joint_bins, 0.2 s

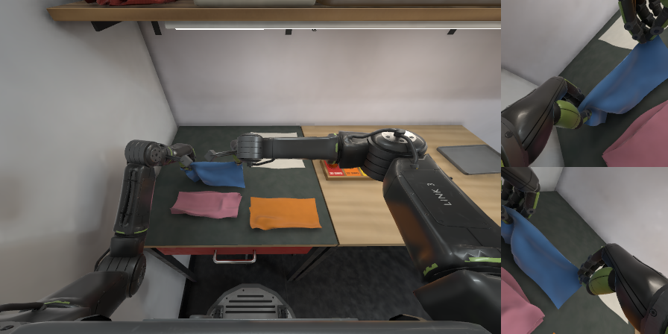R joints 83 15 -98 93 -140 67 -102, 544 45 932, 11 3 -99, 96 24 11, 0, tips 16 47 121, 21 55 125, 4 55 125, -12 52 121, -27 53 109. L joints 24 16 -3 106 24 -85 -4, 539 227 914, 9 -3 -100, -96 25 -10, 0, tips 16 -42 123, 21 -57 126, 4 -56 125, -13 -51 122, -28 -53 109. Torso joints 448. Base. Head 0 49. Camera 102 1 1414, 66 0 -75, 0 -100 0

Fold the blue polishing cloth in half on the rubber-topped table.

127 121 128 104 145 119 110 1 128 128 128 128 128 128 128 128 128 128 128 128 128 128 128 139 126 122 107 125 130 126 0 128 128 128 128 128 128 128 128 128 128 128 128 128 128 128 128 128 128 128 128 128
